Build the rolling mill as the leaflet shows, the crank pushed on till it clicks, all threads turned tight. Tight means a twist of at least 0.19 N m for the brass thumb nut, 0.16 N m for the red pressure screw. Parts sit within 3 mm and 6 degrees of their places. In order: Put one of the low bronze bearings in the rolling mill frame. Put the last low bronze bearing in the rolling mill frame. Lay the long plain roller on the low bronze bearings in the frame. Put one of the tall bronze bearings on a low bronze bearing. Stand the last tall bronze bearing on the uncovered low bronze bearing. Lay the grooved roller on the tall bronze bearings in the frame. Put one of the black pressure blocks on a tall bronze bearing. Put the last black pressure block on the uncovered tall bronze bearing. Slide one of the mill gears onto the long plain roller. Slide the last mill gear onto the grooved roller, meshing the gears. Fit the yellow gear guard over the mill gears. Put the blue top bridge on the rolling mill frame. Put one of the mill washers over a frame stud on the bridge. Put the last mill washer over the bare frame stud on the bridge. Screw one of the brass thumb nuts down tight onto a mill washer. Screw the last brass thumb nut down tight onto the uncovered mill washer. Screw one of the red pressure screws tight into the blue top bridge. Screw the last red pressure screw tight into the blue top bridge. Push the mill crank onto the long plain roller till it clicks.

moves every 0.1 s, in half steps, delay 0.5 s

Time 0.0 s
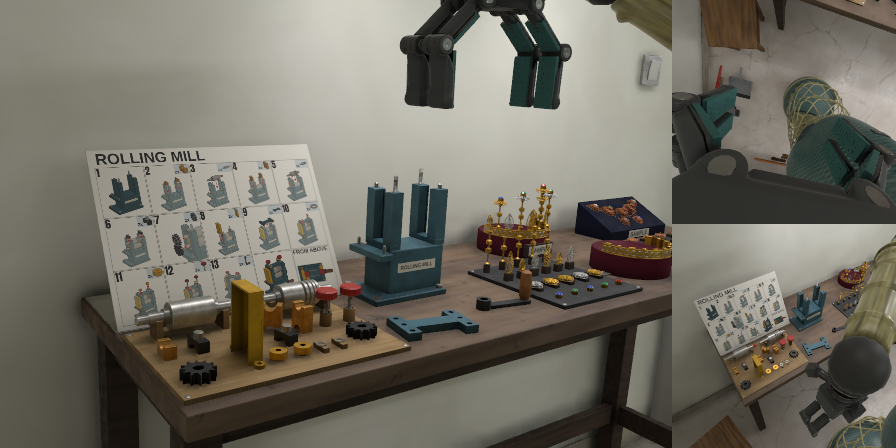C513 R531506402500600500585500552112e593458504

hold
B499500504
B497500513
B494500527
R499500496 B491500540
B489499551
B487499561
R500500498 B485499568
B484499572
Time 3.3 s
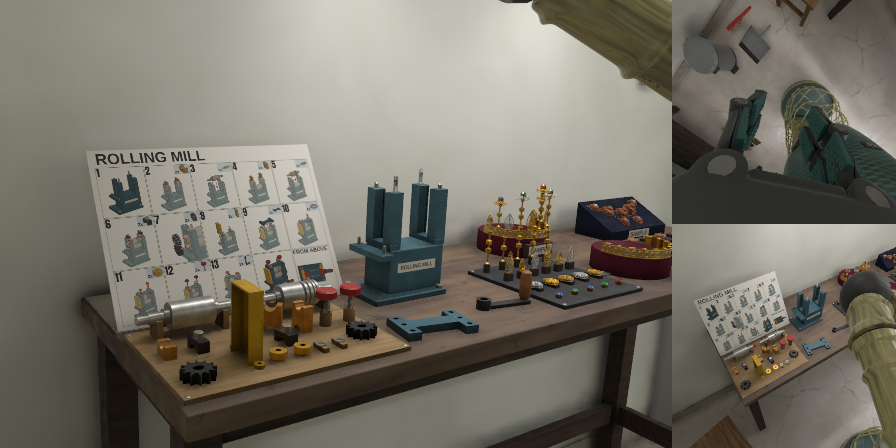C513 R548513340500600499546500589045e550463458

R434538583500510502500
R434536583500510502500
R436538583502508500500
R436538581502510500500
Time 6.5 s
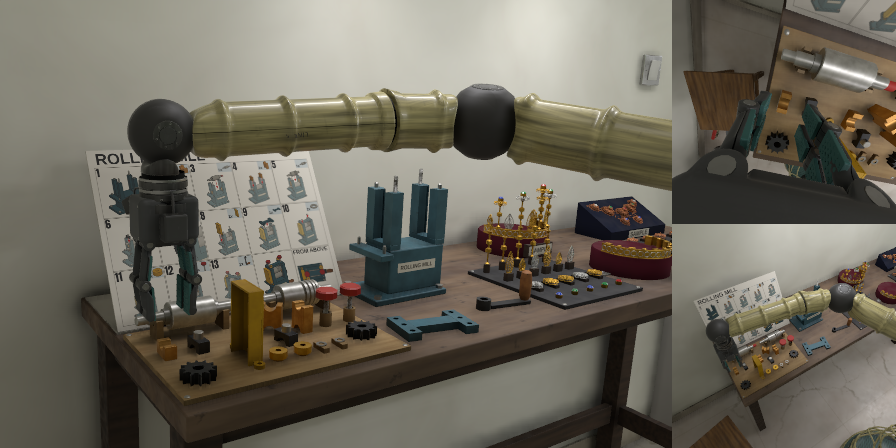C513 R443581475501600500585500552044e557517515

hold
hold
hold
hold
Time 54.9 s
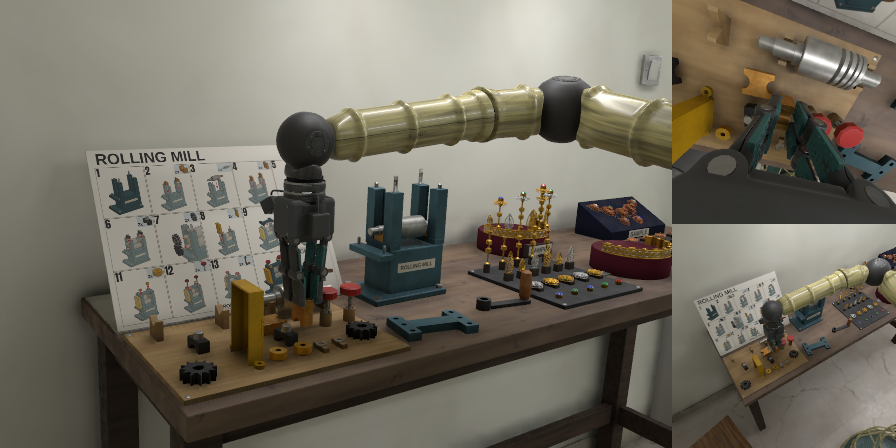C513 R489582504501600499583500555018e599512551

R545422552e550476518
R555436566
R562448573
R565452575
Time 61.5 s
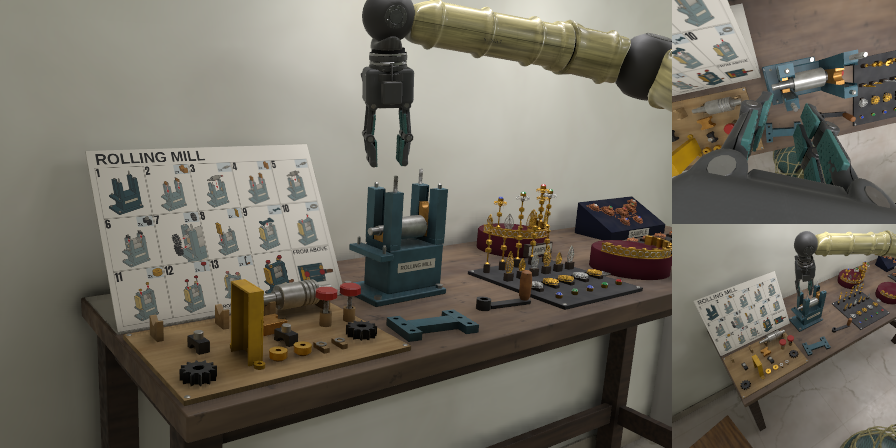C513 R521535547506599513600494505040e636492560

R423526423512546500500
R427534425512544500500e401508439
R430544428510542500500
R437560437508538501500
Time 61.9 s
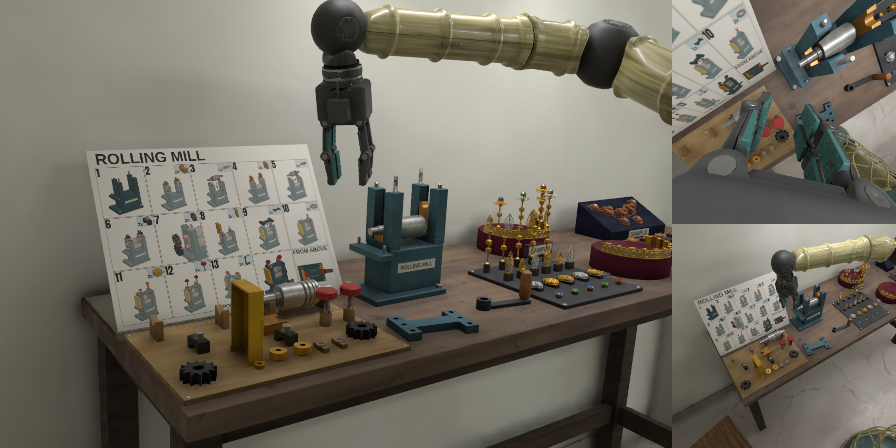C513 R504541530512598518595493470040e613487552

R449576449508530501500
R464592465506522499500
R478600479504514499500
R491594491
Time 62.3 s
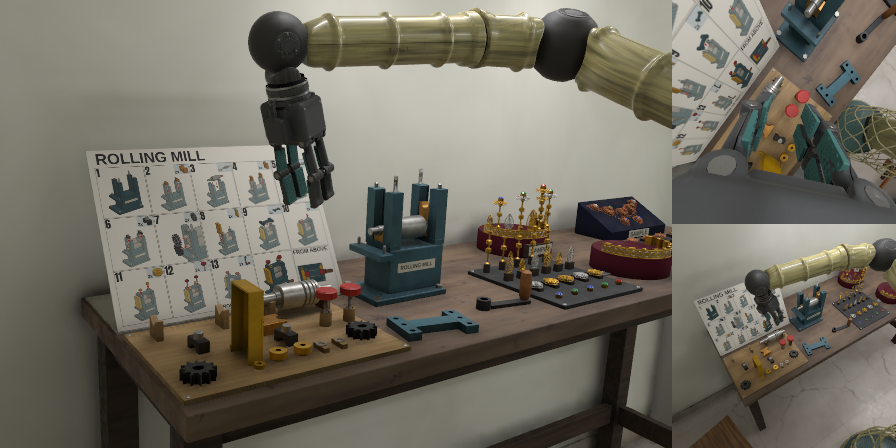C513 R488547514521596521579496439040e590486539

R497576496
R500552500
R500536500500500502500
R500520500
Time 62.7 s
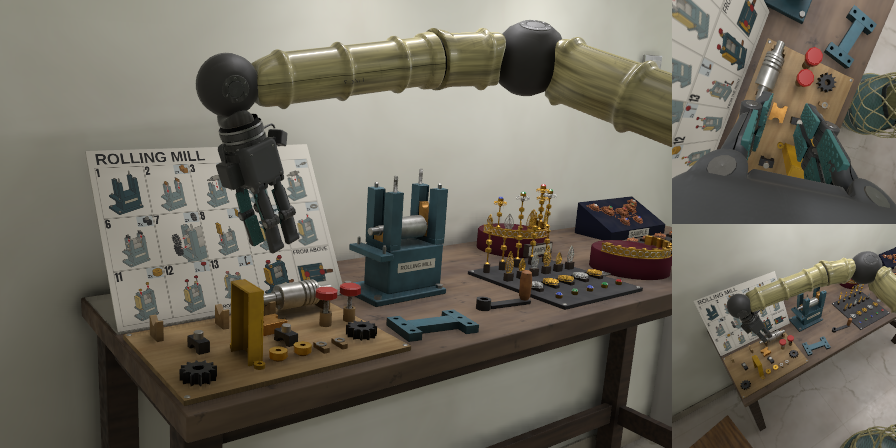C513 R476563503527594521562499422040e574493528

R502512500
hold
hold
hold
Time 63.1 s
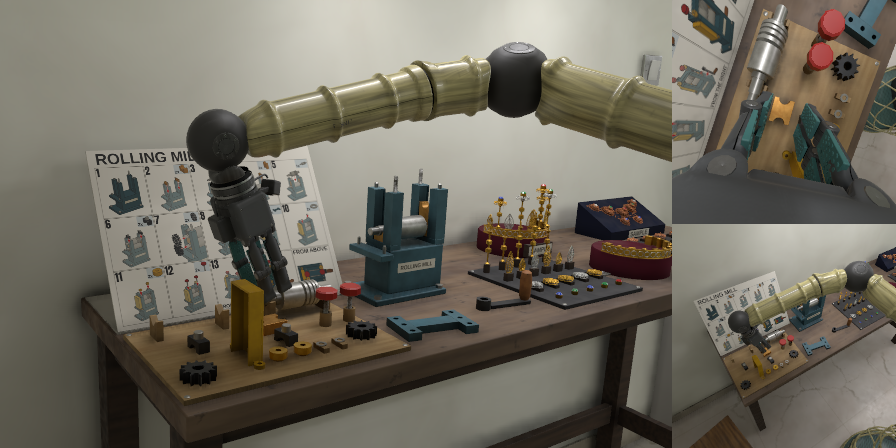C513 R475580501528594521560500420040e571501527

hold
hold
R500500498
hold
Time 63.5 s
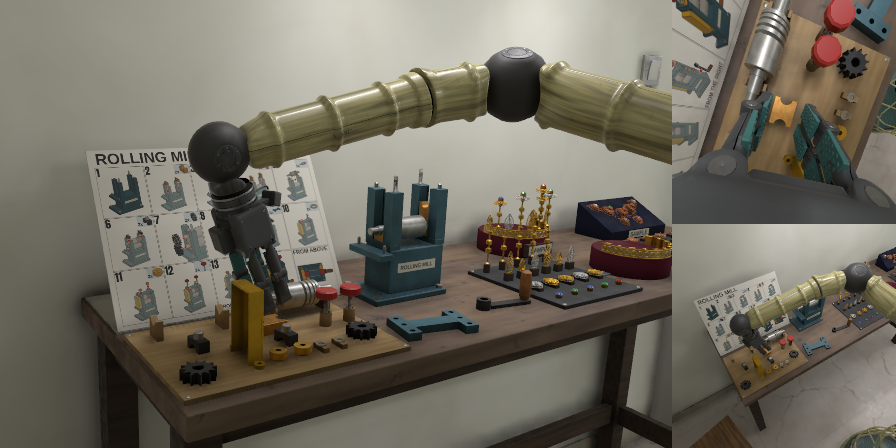C513 R475584502527594521560500420040e571502528

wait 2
R500508500
R502518498
R502528498
R500532498
R500530500
R500524500
R500516500
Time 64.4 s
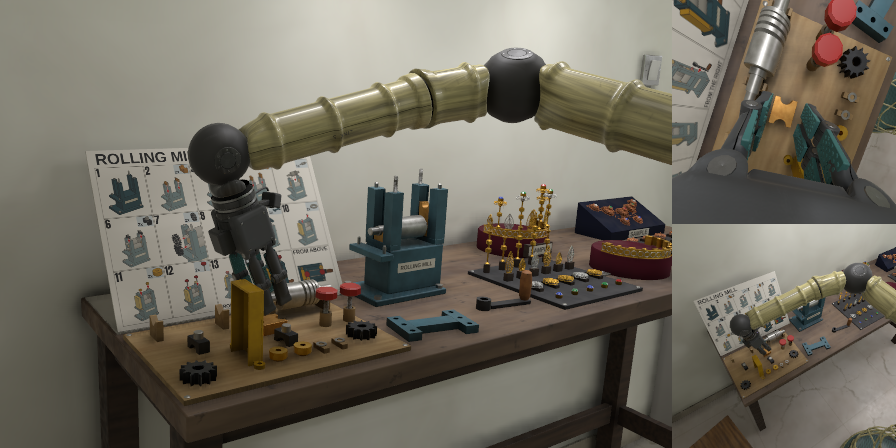C513 R475585501527594521560500420040e571502528

R500510498
hold
hold
hold
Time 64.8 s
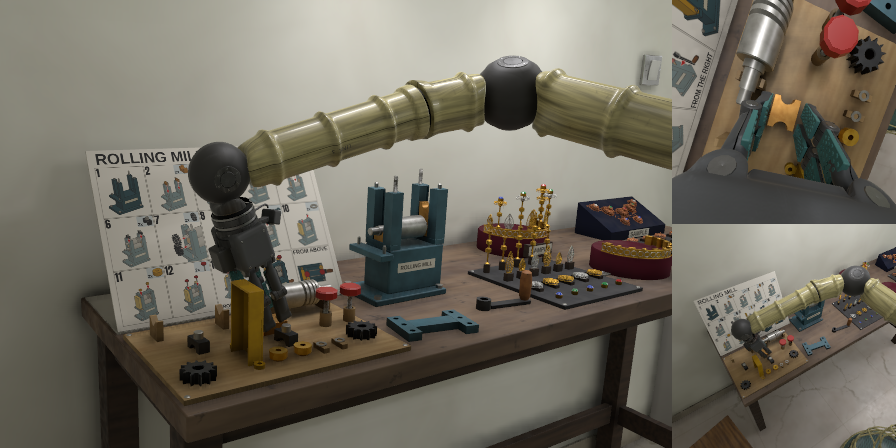C513 R475591501527594521560500420040e570505528

R500498500498500500460
hold
R500500500500500500500
hold
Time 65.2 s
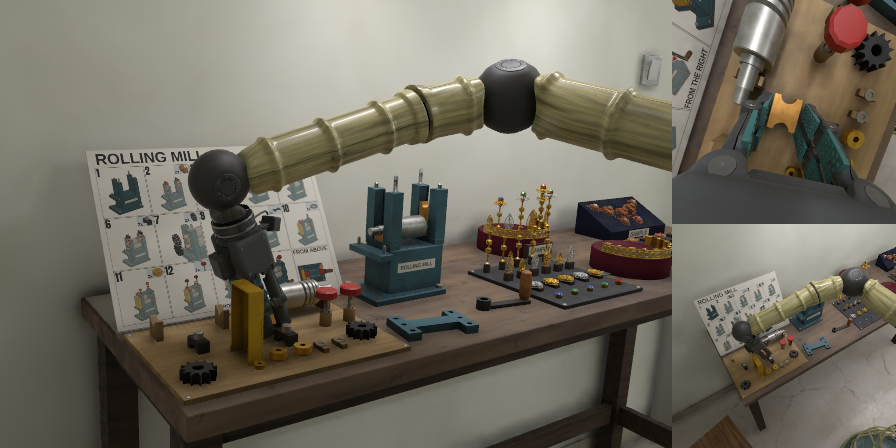C513 R475593501527594521560500420040e569507528

hold
hold
hold
hold
